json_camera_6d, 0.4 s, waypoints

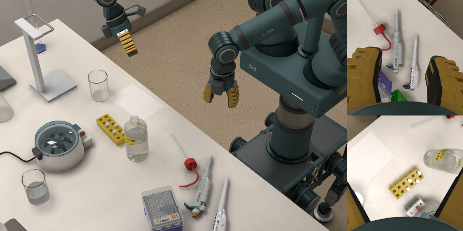R -137 -214 1873, 39 81 43, 18 39 -90, 87. L 140 -47 1703, 3 70 72, 94 23 -26, 49. Camera 2375, -2 -70 -72
{"right": {"position": [-0.137, -0.214, 1.873], "rotation": [0.902, -0.432, -0.008, 0.177, 0.387, -0.905], "gripper": 0.087}, "left": {"position": [0.140, -0.047, 1.703], "rotation": [0.347, -0.679, 0.647, 0.937, 0.232, -0.260], "gripper": 0.049}}

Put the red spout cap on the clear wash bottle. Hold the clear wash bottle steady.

{"right": {"position": [-0.126, -0.179, 1.881], "rotation": [0.832, -0.441, -0.335, -0.242, 0.254, -0.936], "gripper": 0.087}, "left": {"position": [0.091, 0.031, 1.754], "rotation": [-0.056, -0.715, 0.696, 0.998, -0.057, 0.021], "gripper": 0.048}}
